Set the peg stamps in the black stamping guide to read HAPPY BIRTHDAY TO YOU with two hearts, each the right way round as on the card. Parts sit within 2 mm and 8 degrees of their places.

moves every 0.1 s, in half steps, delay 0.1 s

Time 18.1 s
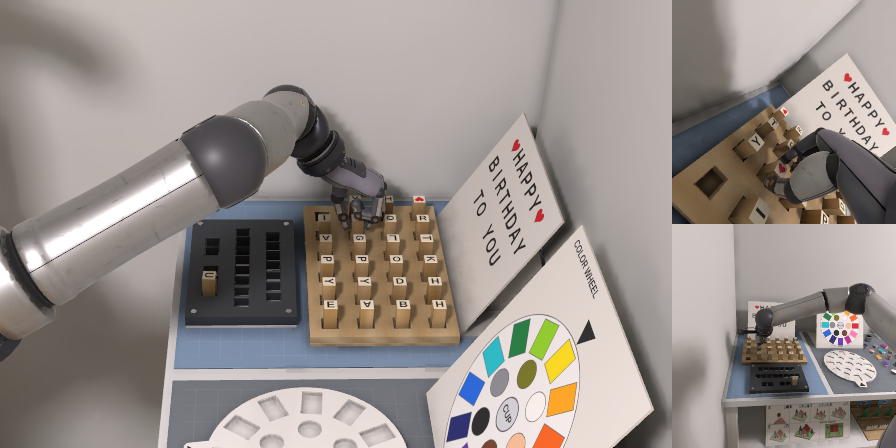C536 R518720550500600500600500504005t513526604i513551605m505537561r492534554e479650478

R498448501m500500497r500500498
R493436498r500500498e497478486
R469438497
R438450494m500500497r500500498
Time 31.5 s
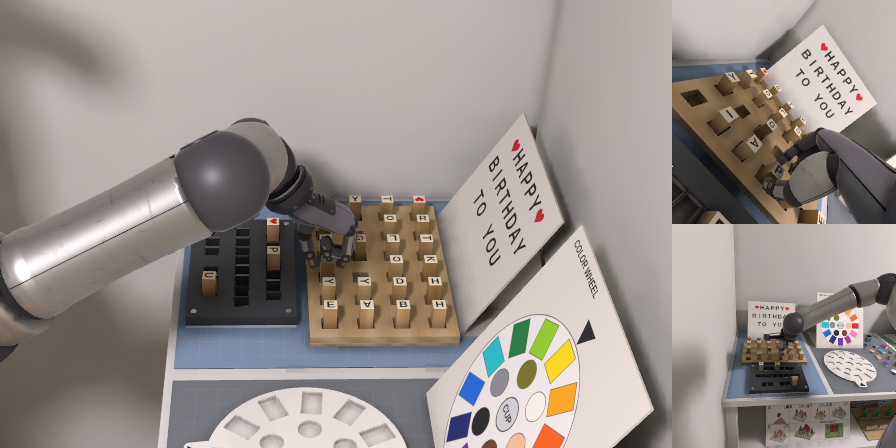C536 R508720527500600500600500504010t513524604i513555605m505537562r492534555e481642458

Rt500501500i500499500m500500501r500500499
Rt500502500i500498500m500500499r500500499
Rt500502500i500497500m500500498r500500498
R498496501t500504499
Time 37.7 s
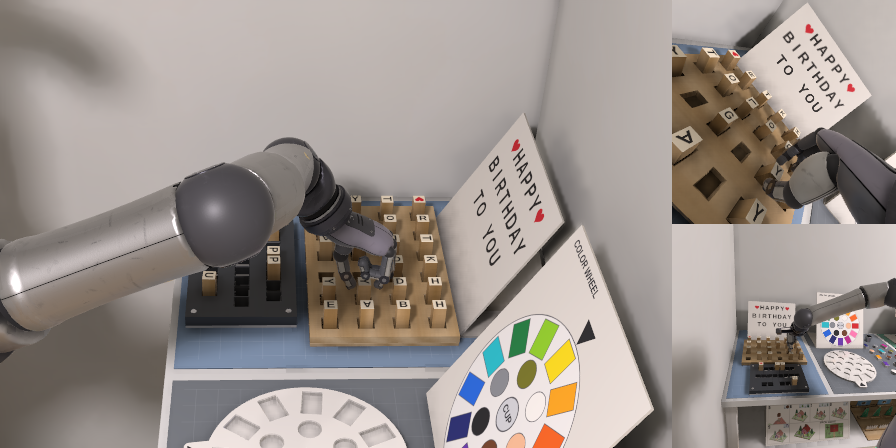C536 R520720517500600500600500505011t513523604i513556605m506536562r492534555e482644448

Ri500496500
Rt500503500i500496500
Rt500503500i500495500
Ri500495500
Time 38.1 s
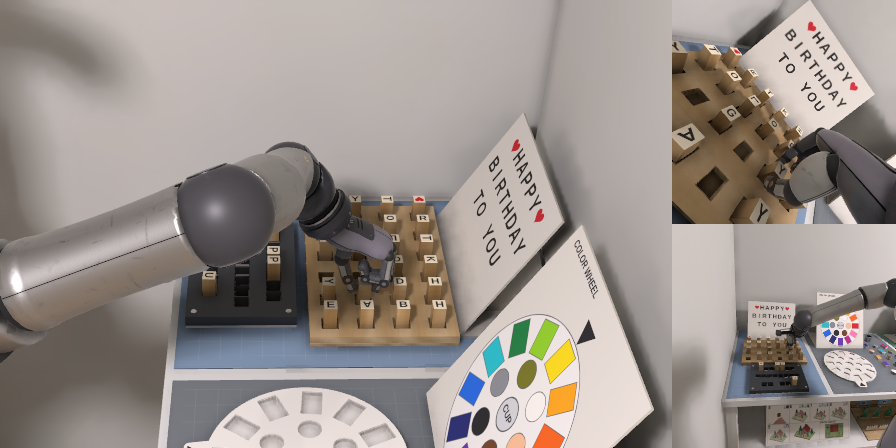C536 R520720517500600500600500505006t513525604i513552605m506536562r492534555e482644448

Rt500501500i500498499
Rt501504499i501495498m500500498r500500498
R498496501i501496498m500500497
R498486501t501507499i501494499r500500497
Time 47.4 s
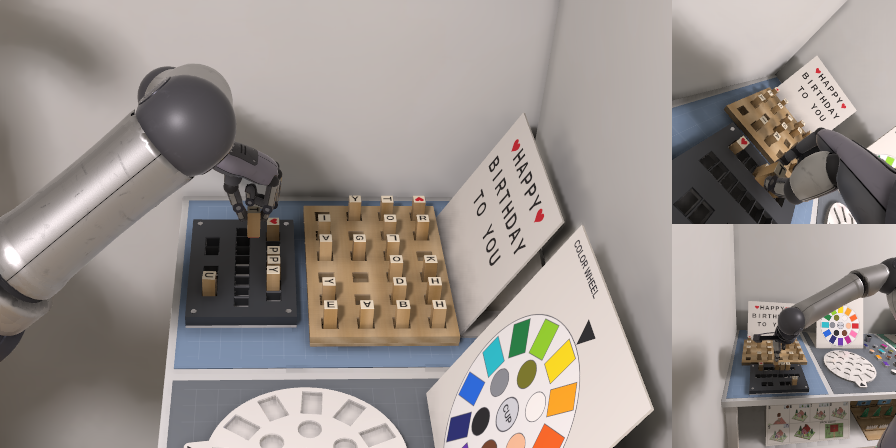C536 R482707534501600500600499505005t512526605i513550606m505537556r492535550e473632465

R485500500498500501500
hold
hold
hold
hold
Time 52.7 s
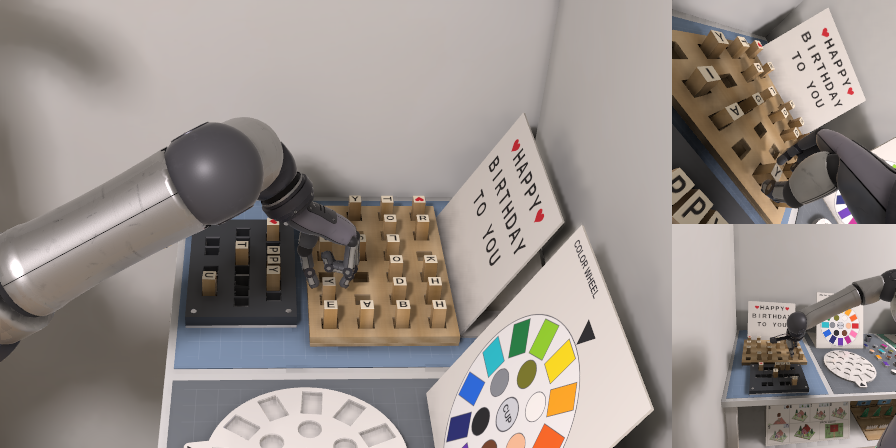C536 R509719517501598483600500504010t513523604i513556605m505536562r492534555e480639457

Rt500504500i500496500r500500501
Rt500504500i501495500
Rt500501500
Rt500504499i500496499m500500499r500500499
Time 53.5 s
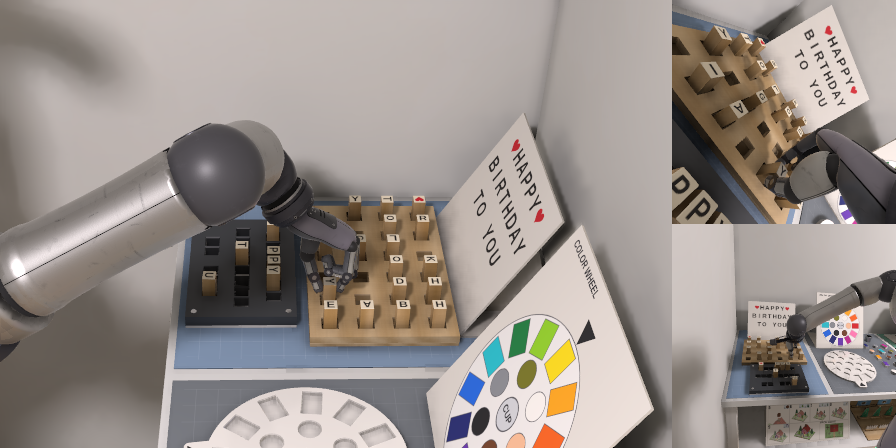C536 R509719517501598483600500504005t513527605i513551605m505537560r492534553e479639457

R491436499r500500498
R469438497e485476478
R442450495m500500498r500501498
R404470491
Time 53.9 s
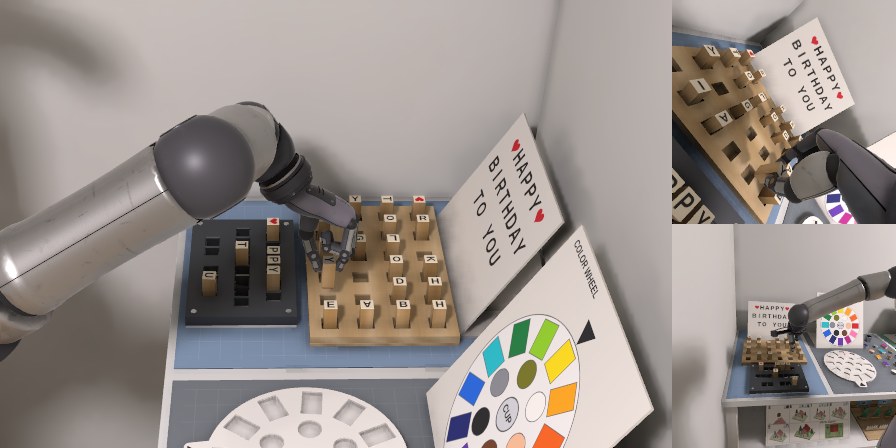C536 R506710517501599483600500504005t513527605i513551605m506537557r492534551e477634453

R377488488
R379500487e480474508
R399502490e484482513
R439502494
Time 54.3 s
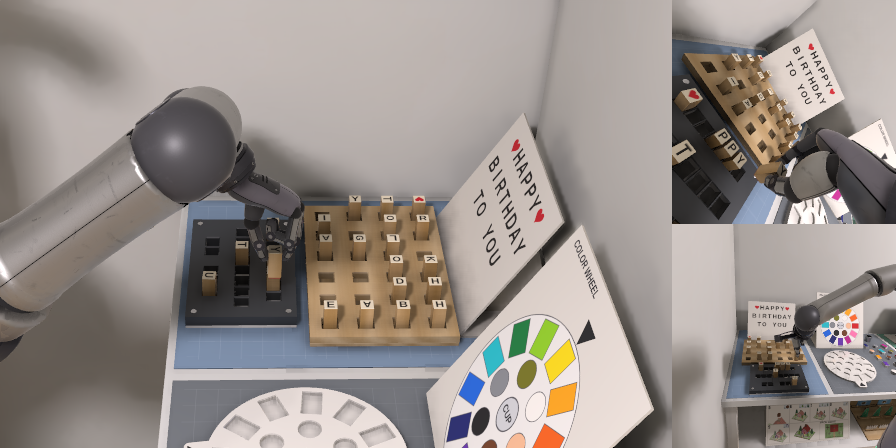C536 R487707515501599483600500504005t513527605i513551605m506537556r492535550e473630454

R471502496
hold
hold
hold
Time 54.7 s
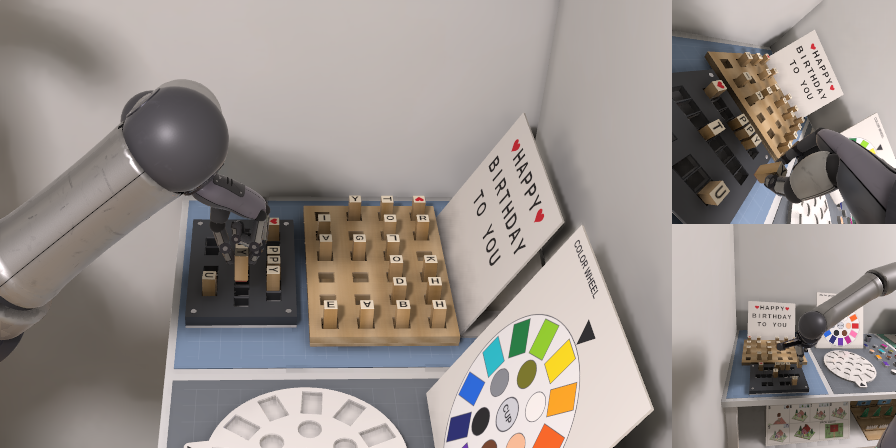C536 R482708514501599483600500504005t513527605i513551605m506537556r492535550e472629455

R497510503499498498500
R497520503
R497536503499498496500
R496542501
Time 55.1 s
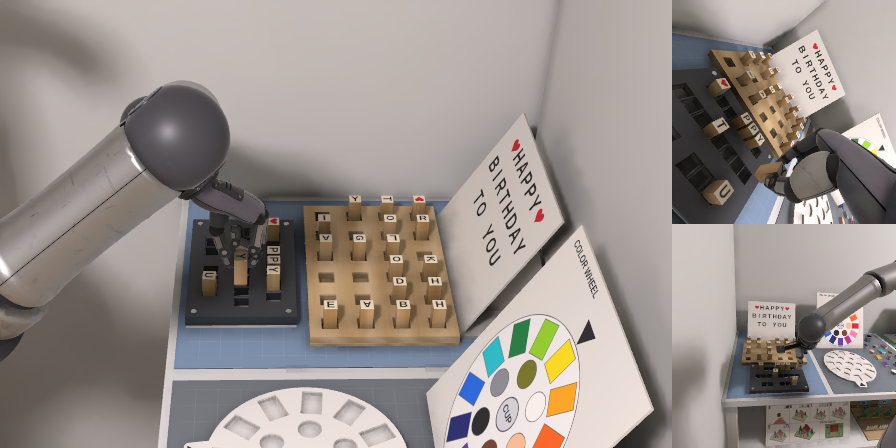C536 R482711514502598482600499505005t513527605i513551605m506537556r492535550e472630457

R496540501501500497500
R498532501
R498524501
R498518501
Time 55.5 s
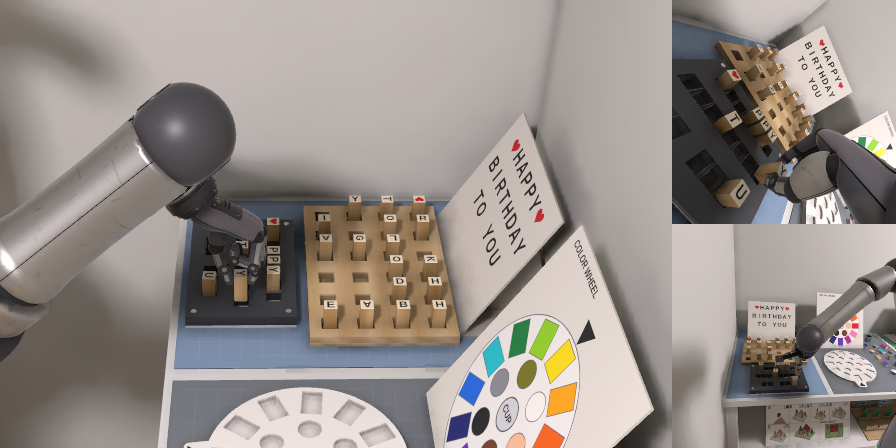C536 R481717514503598483600498505005t513527605i513551605m506537556r492535550e473631460

R498516501
R498516501e507512508
R498514501
R498510501
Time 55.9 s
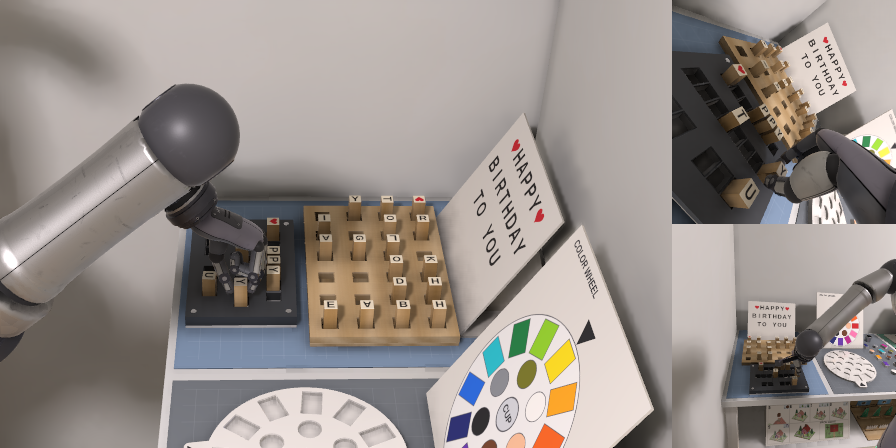C536 R481720514503598483600498505005t513527605i513551605m506537556r492535550e474633462

hold
R498502501
hold
hold
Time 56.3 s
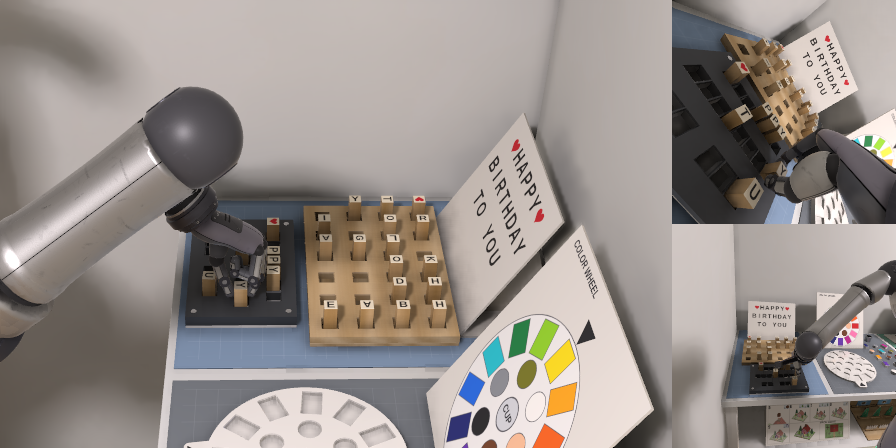C536 R481721514503598483600498505005t513527605i513551605m506537556r492535550e475633462

R498498501t500503499i500496499
Rt500499500i500499500
Rt500498500i500502500
R498496501t500497500i500503500
R498484501t500497500i500503500
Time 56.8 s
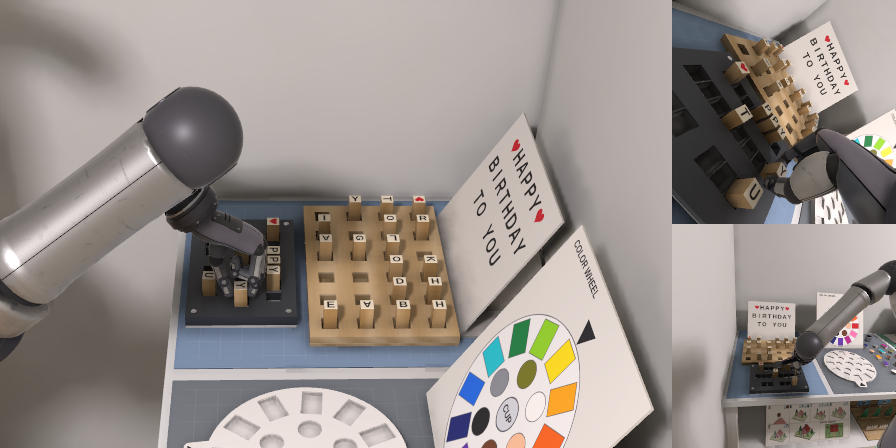C536 R481721514503598483600498505007t513525605i513553606m506537556r492535550e475633462

R498468501
R498452501t500499500m500499503r500499502
R501444504t500498500i500503500m500499504r500499504
R515454516502500499500t500498500m500500504r500499504e497492482
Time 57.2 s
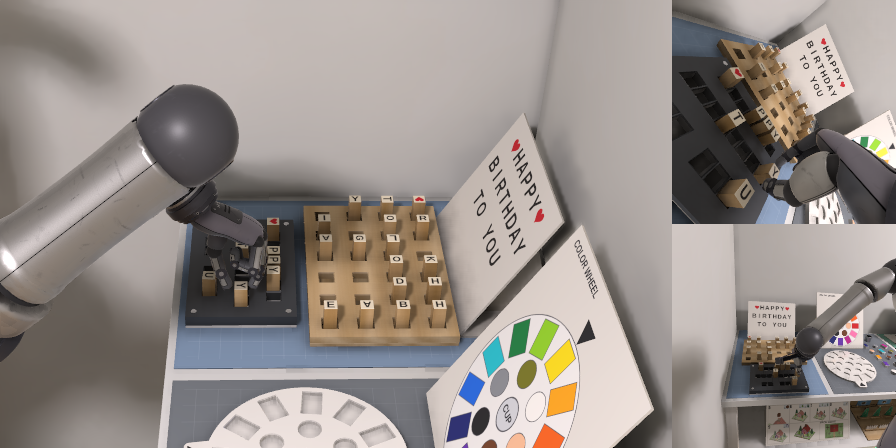C536 R481715514503599483600498505010t513523605i513555606m506537557r492534551e473630459

R531472531507500502500m500500504r500500503
R552488550513500501500m500500502r500500502
R568496568518500502500m500500502
R584498583522500502500e519530527
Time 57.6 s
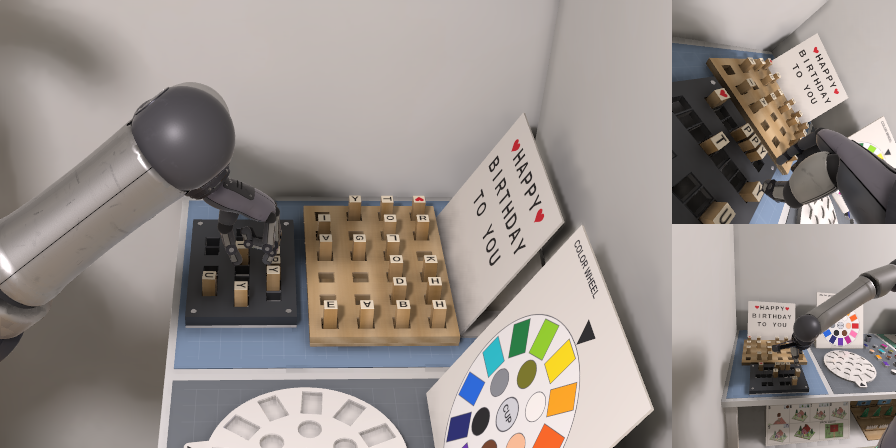C536 R488710520502599488600498505013t512521605i513558606m506536561r492534555e474632459

R595498594524500501500e521538532
R604498601527500502500e522544541
R607500604529500502500e521548548
R606500605530500501500e519552553
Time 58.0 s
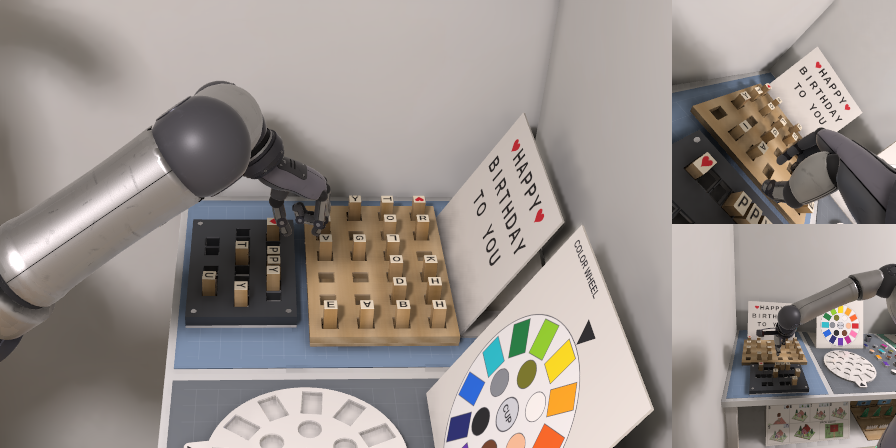C536 R504710537500600502600500505014t512521605i513558606m506537562r492534555e478639466

R599502599528500500500e515556554
R589506590526500501500
R578510577522498500500
R559512558517500500500
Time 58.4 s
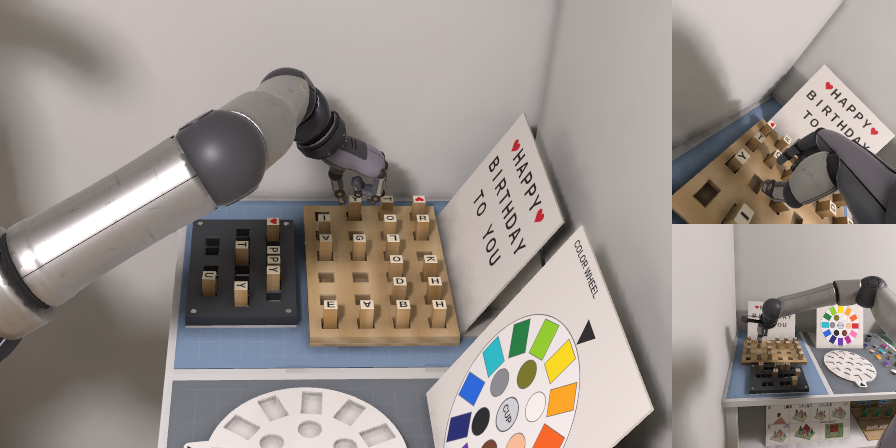C536 R521711554499599517600501504014t512521605i513558606m506537562r492534555e480648476

R540510540513500499500
R520504524
hold
hold
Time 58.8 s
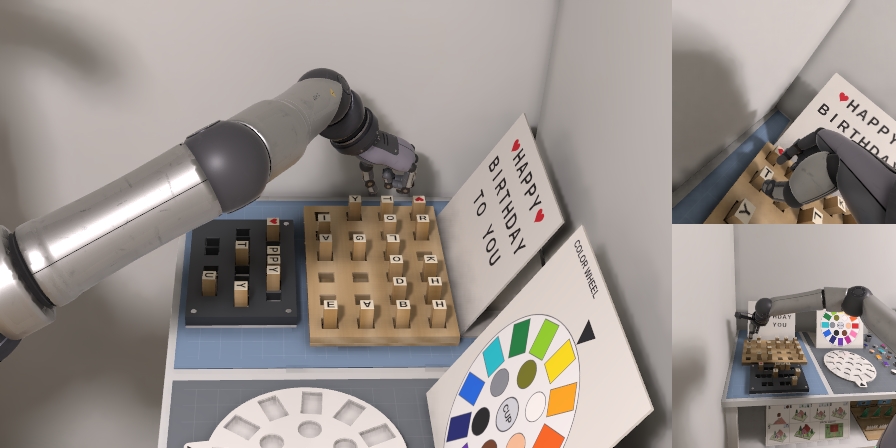C536 R528713561498597523600501505014t512521605i513558606m506537562r492534555e480653480

hold
hold
R497510499
R497522499500498500500
R497532499
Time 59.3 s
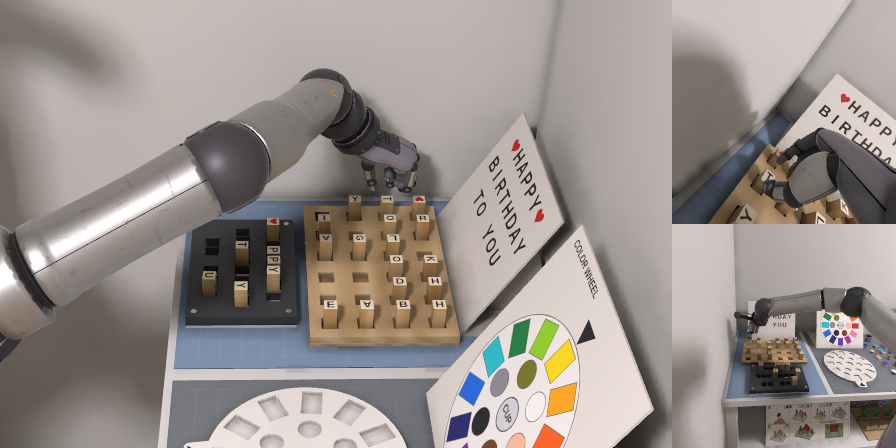C536 R528714561499597524600500505014t512521605i513558606m506537562r492534555e480654480

R498532501t500502500i500498500
R498526501t500506499i500493499m500500499r500500499
R498518501t500504500i500495500m499500500r500500501
R497510499t500505500i500494500
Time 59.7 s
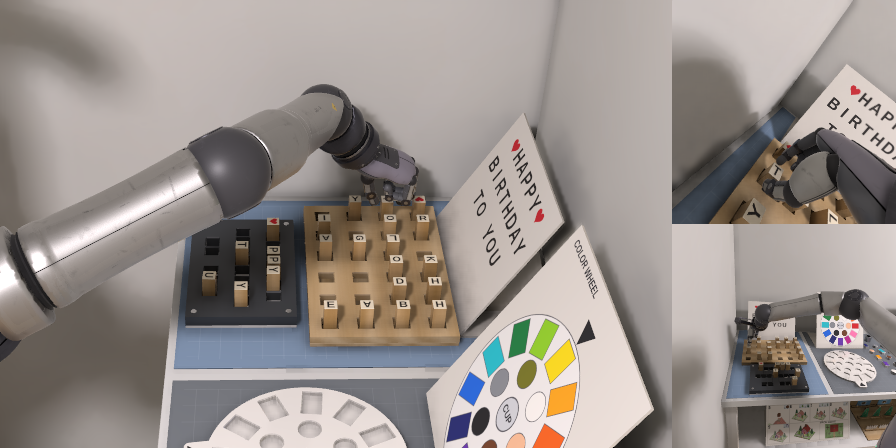C536 R528720561498597524600500506009t512524604i513554605m506537562r492534555e480656481

Ri500495500m500500501r500500501
Rt500502500i501494500
Rt501503499i501495499r500500499
Rt500506498i501494498m500500497r500500498
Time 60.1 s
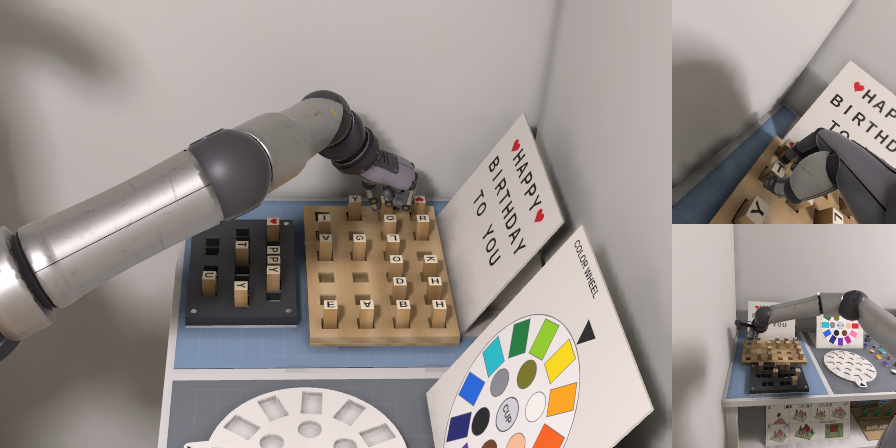C536 R528720561498597524600500506006t513525605i513551606m505537563r492534556e480656481

R498496501r500500497
R498484501t500509498i501492498e502500495
R498468501m500500497r500500498
R497450499t501508499r500500498
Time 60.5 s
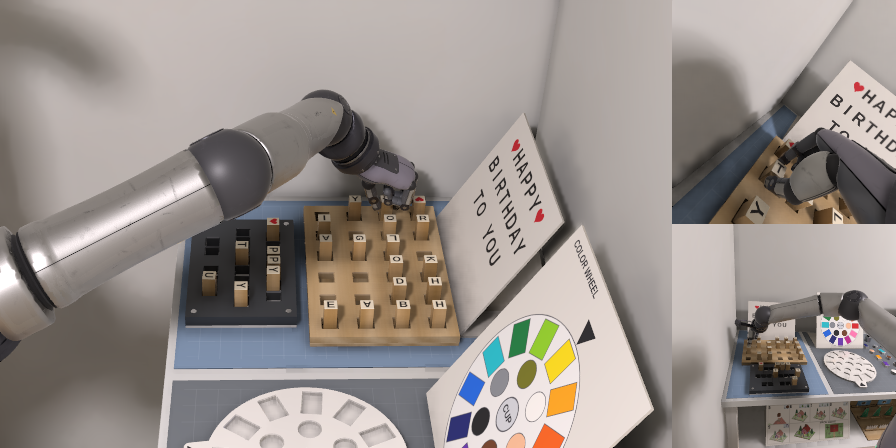C536 R528719561498597524600500506005t512526604i513551606m505537560r492534553e480655480

R496436500
R483438496m500500498r500500498
R468446491
R444466483
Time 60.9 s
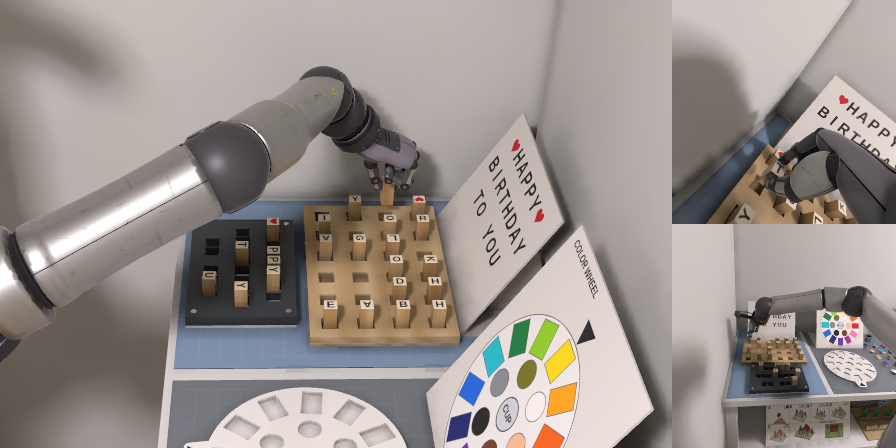C536 R527710561498597524600500505005t512526605i513550606m505537557r492534551e479650478

R422484477m500500499r500501499e496460463
R398494469e493456460
R379498466e489456461
R366498460e483454468
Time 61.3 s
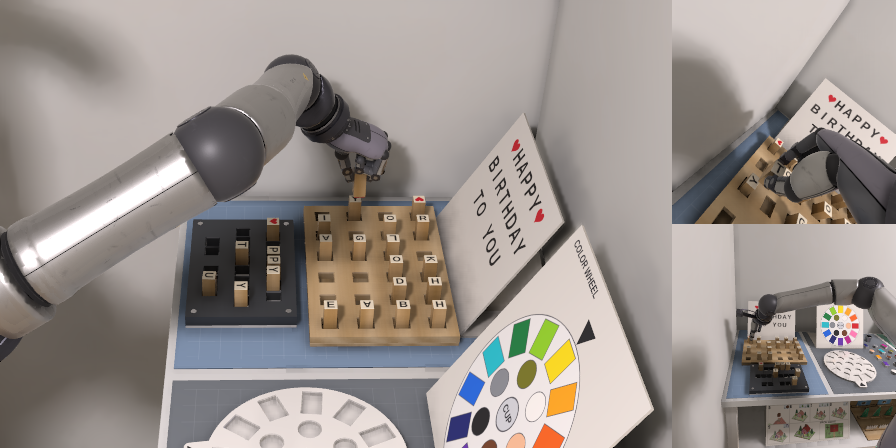C536 R514707557499597524600500506005t512526605i513550606m506537556r492535550e478642472

R359498459e480456476
R361498458e478458483
R366500460e476462492
R377504465497502499500e475468501
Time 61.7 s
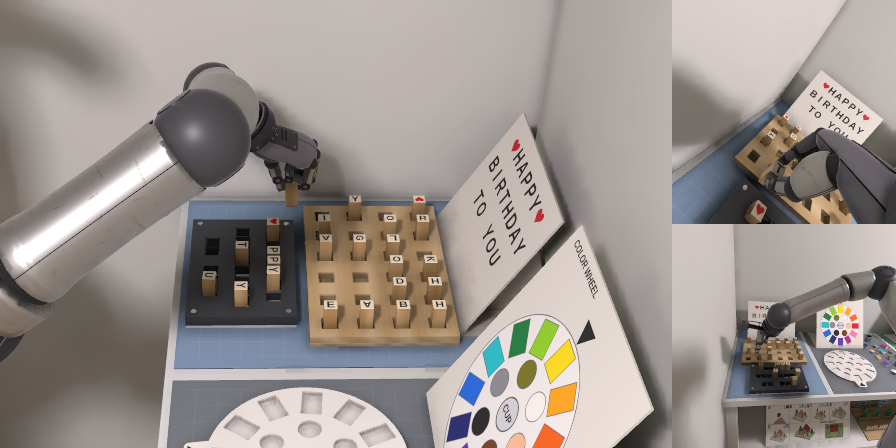C536 R490707550499597524600500505005t512526605i513550606m506537556r492535550e474635468

R391504470e478476509
R418504477e482482509
R442504484
R468504491
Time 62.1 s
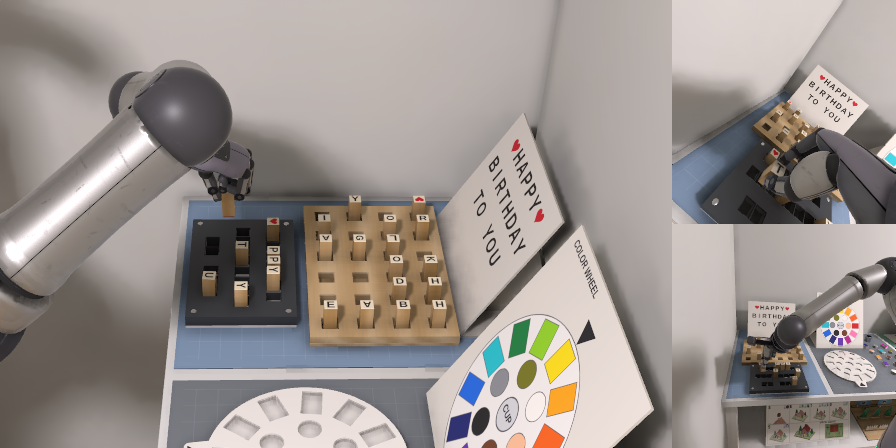C536 R473707545500597524600499505005t512526605i513550606m506537556r492535550e471631469

hold
hold
hold
R498508501501502502500
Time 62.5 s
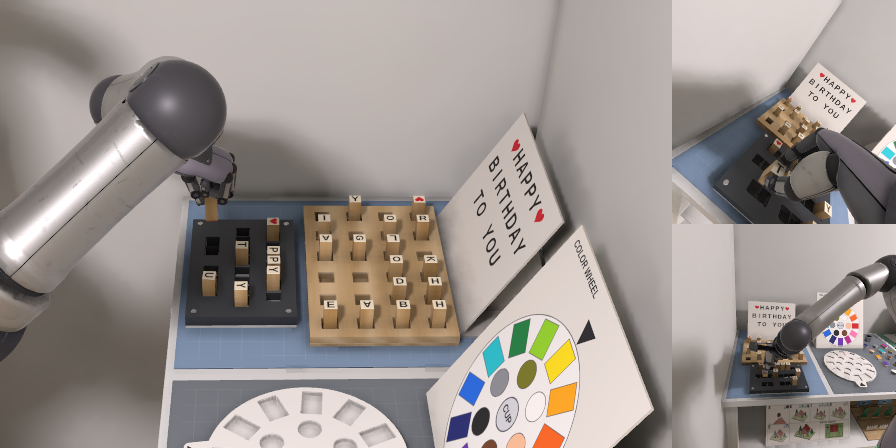C536 R470708544500597523600499504005t512526605i513550606m506537556r492535550e470631470

R497518499501504504500
R497534499501504504500
R498542501501504504500
R500540500
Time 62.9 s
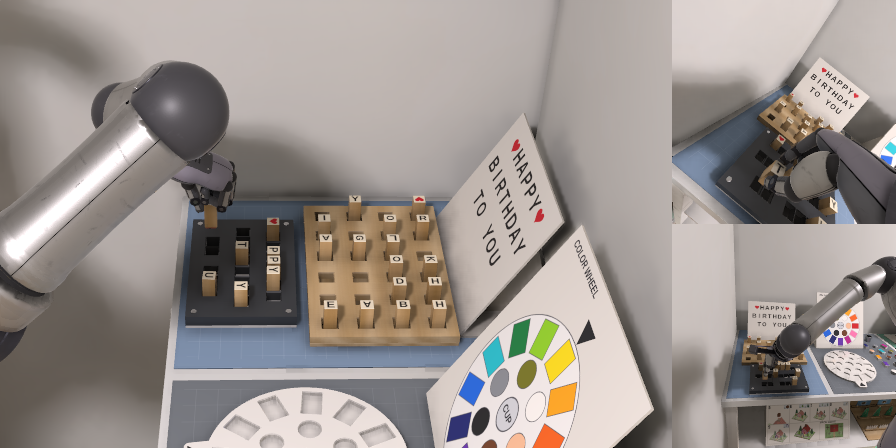C536 R470713544498597524600501502005t512526605i513550606m506537556r492535550e471632472

R500532500
R498524501
R497520499
R498518501
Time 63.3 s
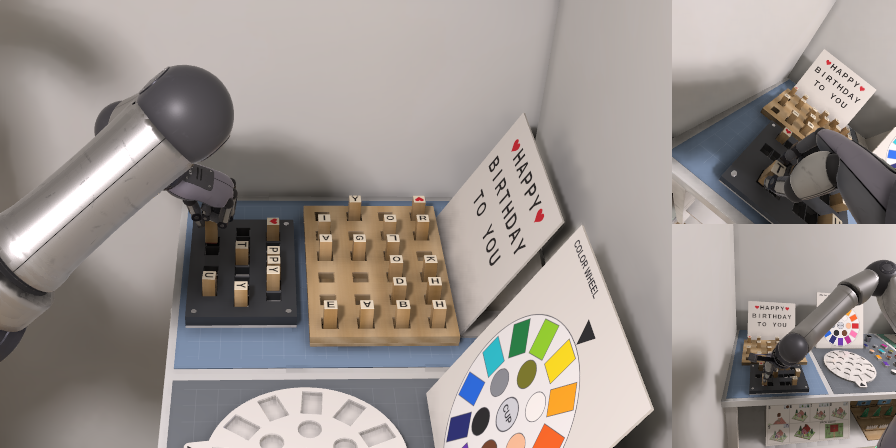C536 R470718544498597524600502502005t512526605i513550606m506537556r492535550e472634474

R500514500
R498512501t502508498
R497510499
hold
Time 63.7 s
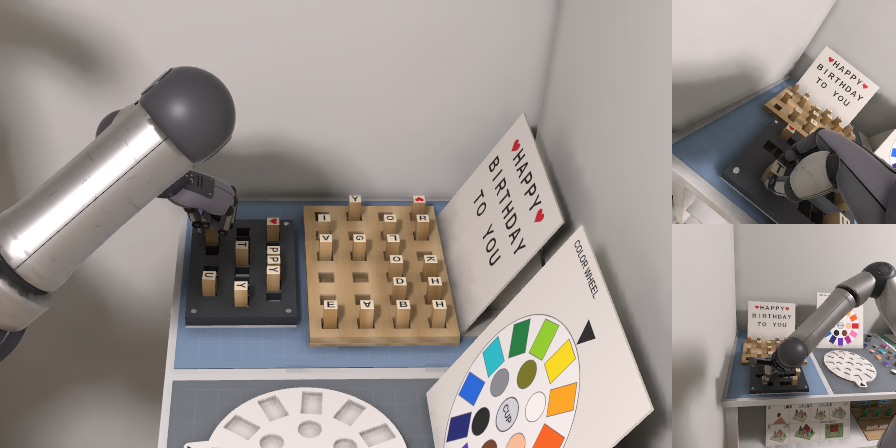C536 R470720544498597524600502502005t513526605i513551606m506537556r492535550e472635475

R498504501
hold
R498500501
hold
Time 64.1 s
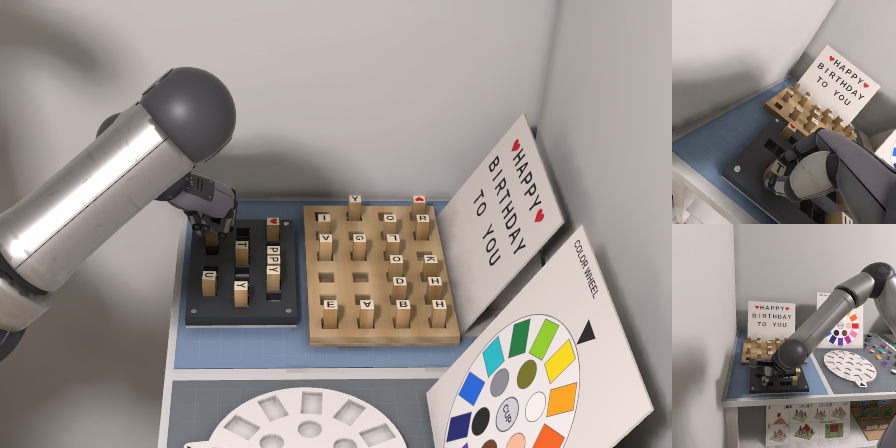C536 R470721544498597524600502502005t513526605i513551606m506537556r492535550e472636476

hold
R498498501t501504499i501496499
Rt500499500i500499500
Rt500498500i500501500
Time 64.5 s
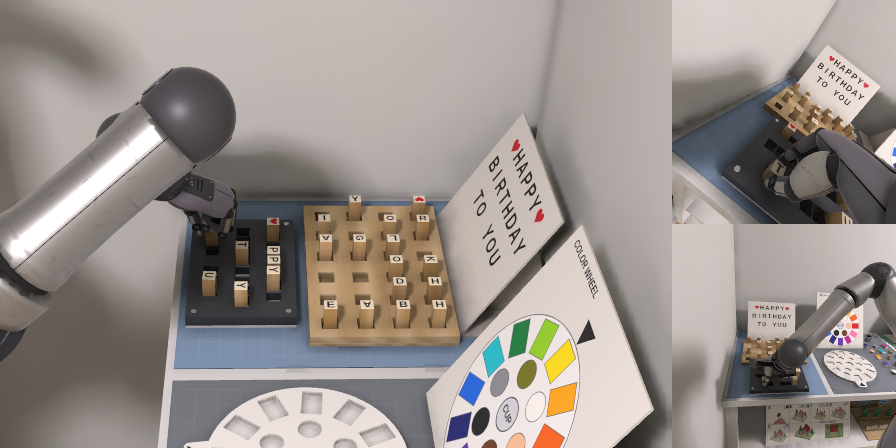C536 R470721544498597524600502502006t513526605i513551606m506537556r492535550e472636475

R498494501t500497500i499503500
R498484501t500496500i499504500e503498490
R498468501t500496499i499506499m500500502r500500501
R500454500t500499499i500503499m500500504r500499503
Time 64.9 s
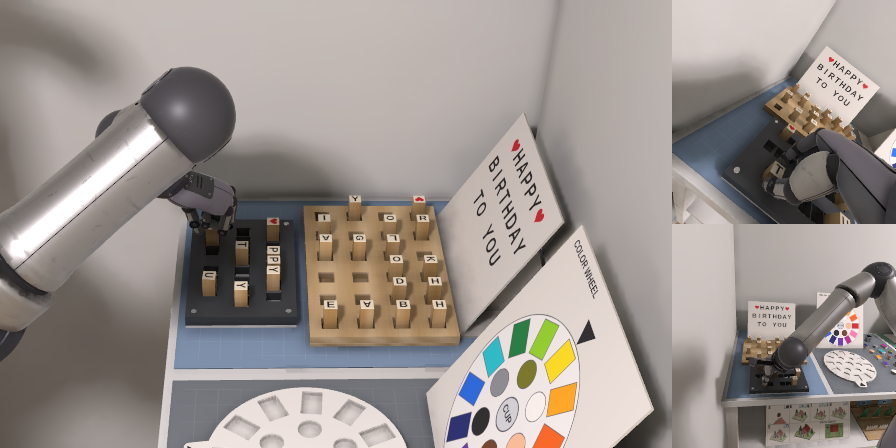C536 R470719544498597524600502502011t513522605i512555606m506537556r492535550e472635474

R504446500i500501499m500500504r500499504
R525456503497500499500t500499500i500502500m500500504r500499504
R550472506493500498500m500500502r500500503
R582486513488498498500m500500502e518514486
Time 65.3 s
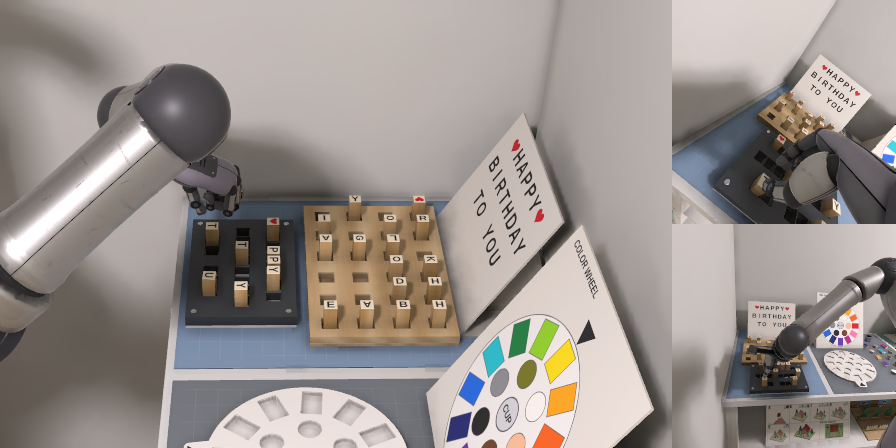C536 R474711544498597523600502502013t513521604i513558606m506537561r492534554e472632470

R609494515487498499500e522524491
R631498517484498498500e525532499
R645500518484498498500e523536508
R652500520481498497500e521542520
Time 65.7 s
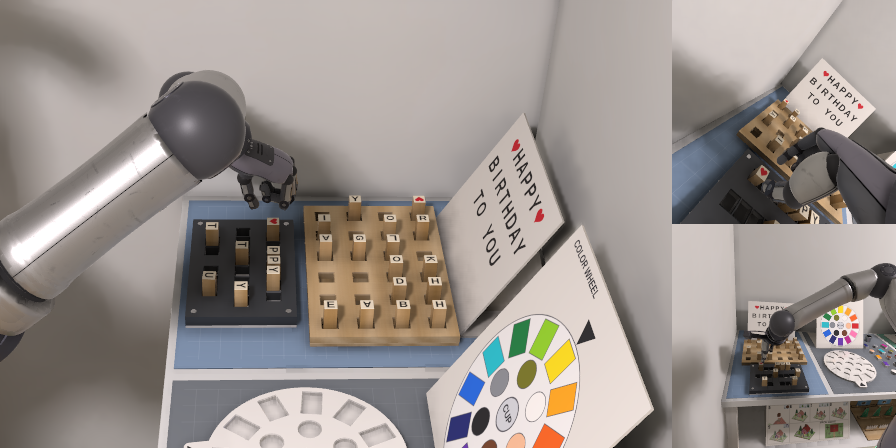C536 R495710547498599514600501503014t512521605i513558606m506537562r492534555e476637470

R650502521482498498500e517548532
R640506518483498496500e514550540
R622510516486498497500e511552543
R593510513490498495500
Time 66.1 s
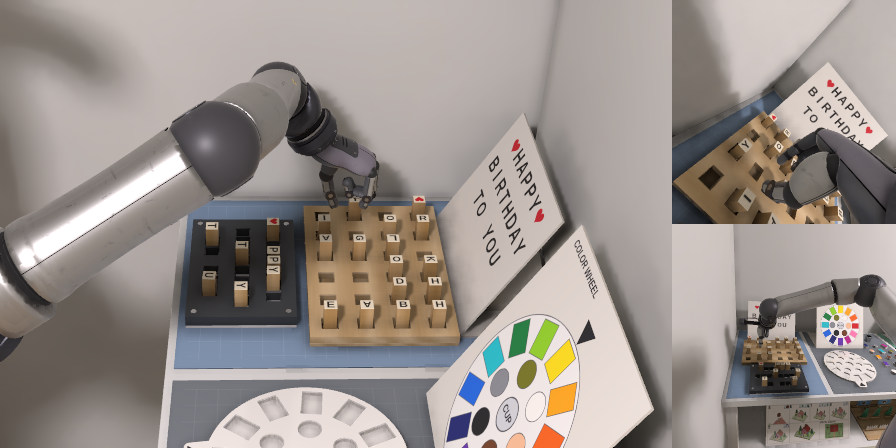C536 R520712550499600503600501504014t512521605i513558606m506537562r492534555e478646476

R564508509492498497500
R535504506
hold
hold
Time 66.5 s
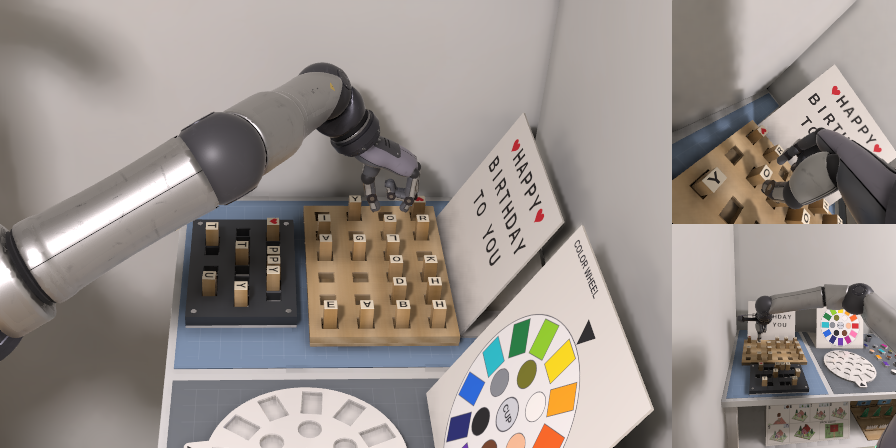C536 R529713551500600500600500505014t512521605i513558606m506537562r492534555e479651480

hold
hold
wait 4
R497508499
R497520499
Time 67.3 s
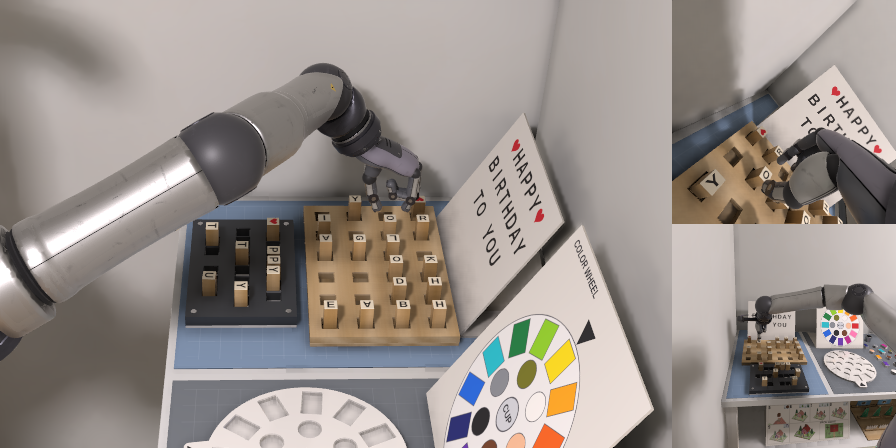C536 R529713551500600500600500505014t512521605i513558606m506537562r492534555e479651480

R497530499
R498532501t500501500i500498500
R498528501t501506499i501493499
R498520501t500504500i500495500
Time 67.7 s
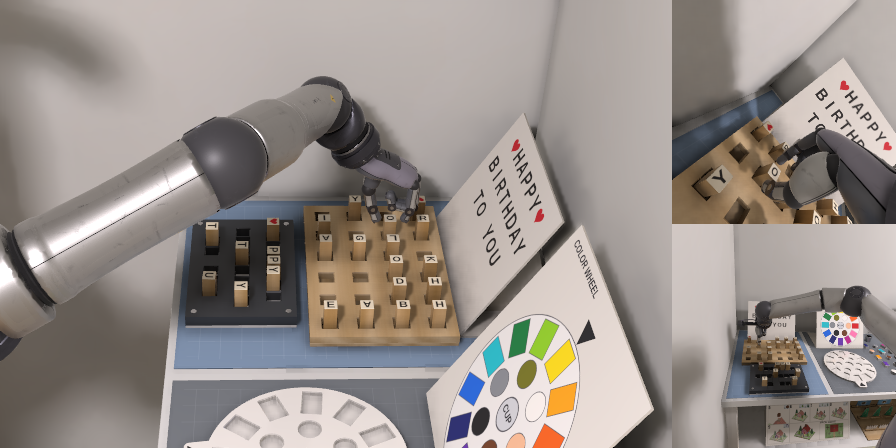C536 R529719551500600500600500505012t513522604i513556606m506537562r492534555e479653481

Rt500505500i500494500
Ri500495500
Rt500504500i501494500
Rt500502499i500497499
